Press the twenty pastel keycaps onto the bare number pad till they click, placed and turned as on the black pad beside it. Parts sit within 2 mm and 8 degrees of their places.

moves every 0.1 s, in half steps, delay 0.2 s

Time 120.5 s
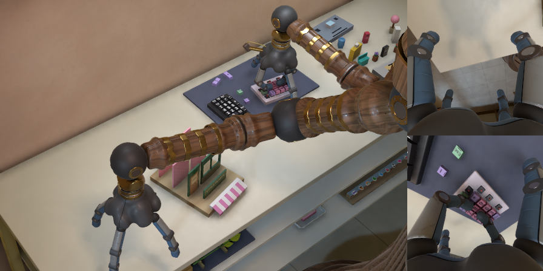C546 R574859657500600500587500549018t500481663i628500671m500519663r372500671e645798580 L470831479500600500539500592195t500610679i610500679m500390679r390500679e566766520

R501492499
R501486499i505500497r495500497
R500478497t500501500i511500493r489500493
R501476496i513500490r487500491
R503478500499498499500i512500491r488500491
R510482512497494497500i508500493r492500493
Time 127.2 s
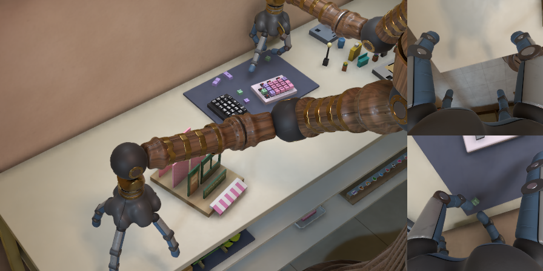C546 R573860705500600499414500551018t500481663i640500663m500519663r354500658e642780626 L470831479500600500539500592195t500610679i610500679m500390679r390500679e565766520

R501514499
R503508497t500503499m500497500
Rt500506499m500495500
hold
Rt500505500m500495500
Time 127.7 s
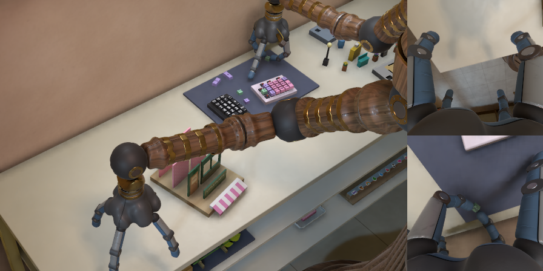C546 R573866704500600499414500551015t500483663i640500663m500518663r354500658e641780626 L470831479500600500539500592195t500610679i610500679m500390679r390500679e565766520

Rt500499500m500499500
Rt500501498i505500496m500496497r502500502
R501498499t500503497i501500500m500495495r507500506
R500486497i497500503
R500470497i493500505m500496497r508500506
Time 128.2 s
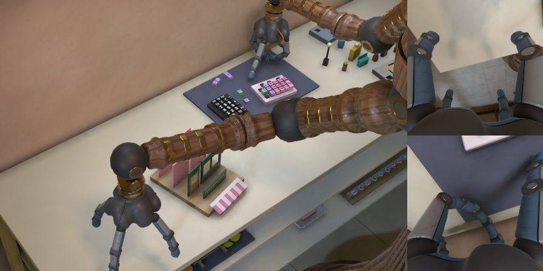C546 R573866704500600500414500551009t500485663i641500662m500514663r355500658e641780626 L470831479500600500539500592195t500610679i610500679m500390679r390500679e565766520

R501454499i492500506r508500506e507496507
R503446494500498500500i492500506r508500506e510496507
R505458483500488500500i492500505r508500505
R507476469501474499500r508500505
R512490440501448499500
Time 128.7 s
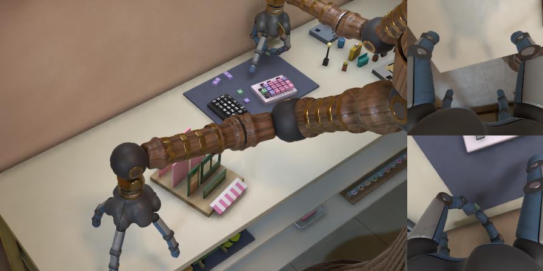C546 R573856704500600500413500549009t500486663i633500668m500514662r367500668e644781625 L470831479500600500539500592195t500610679i610500679m500390679r390500679e565766520

R517496417501426499500i495500503r507500504
R517498409501418499500i494500503r506500503
R512498410500416500500e530530441
R510500416500416500500e526524445
R506500423501416499500e519520450
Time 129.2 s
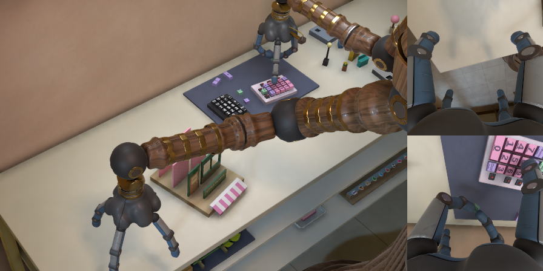C546 R577854685500600502400500491009t500486663i624500673m500514662r377500673e653790609 L470831479500600500539500592195t500610679i610500679m500390679r390500679e565766520

R499500434501418499500
R494500439500418500500
R487498447500416500500
R481498455500416500500
R477498463500418500500e513494518
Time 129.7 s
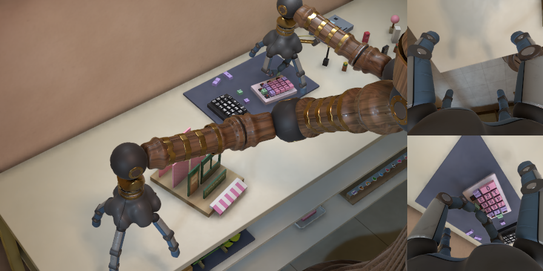C546 R577854667497600502438500422009t500486663i622500674m500514662r378500674e657795596 L470831479500600500539500592195t500610679i610500679m500390679r390500679e565766520

R473498470499418501500e515488536
R469502477499418501500e515482552
R464504480500420503500
R467502486500430503500
R473502488499444501500
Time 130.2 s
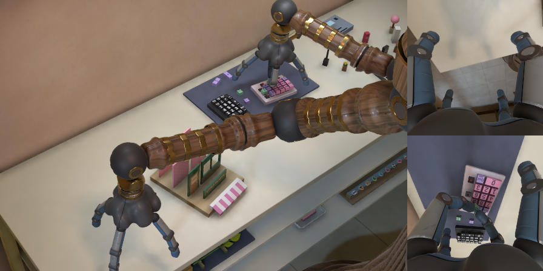C546 R569855658496600500513500401009t500486663i622500674m500514662r378500674e660792604 L470831479500600500539500592195t500610679i610500679m500390679r390500679e565766520

R481500494499466501500
R493498496500484503500
R500498497500494503500
hold
Rt500504497i499500500m500496498r501500501
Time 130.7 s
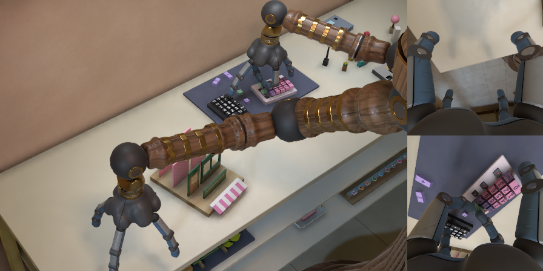C546 R564856657495600498549500413009t500486663i622500674m500514662r378500674e661789611 L470831479500600500539500592195t500610679i610500679m500390679r390500679e565766520

hold
Ri500501500m500497498
R501506499t500502498i503500499m500497498r498500499
R501516499i506500497m500498499r494500497
R501516499t500501499i508500496r492500495
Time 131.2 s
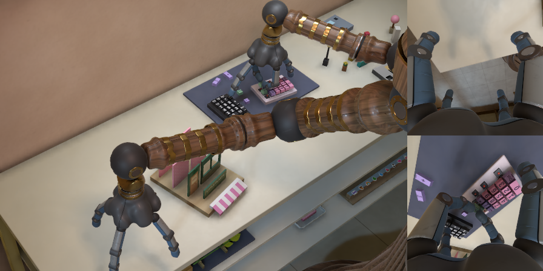C546 R563856657495600498549500413008t500487662i621500674m500515663r379500675e661789611 L470831479500600500539500592195t500610679i610500679m500390679r390500679e565766520

R500508497i509500495r491500494
R501504496i508500495r492500494
Rt500501500i504500497m500499499r495500497
R501498499t500501500i498500501r502500501
Rt500499500i495500503m500501500r505500504
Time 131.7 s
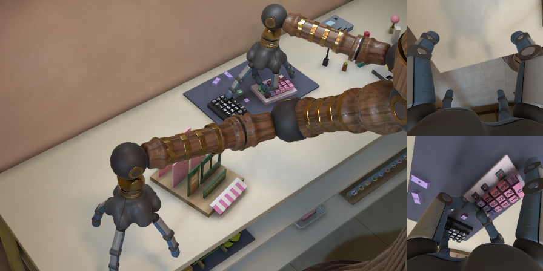C546 R563859656495600497549500413009t500487662i632500668m500515663r368500668e660789611 L470831479500600500539500592195t500610679i610500679m500390679r390500679e565766520

Rm500502500
Rt500497499m500503500
Rt500497500m500504501
Rt500497500m500503500
hold
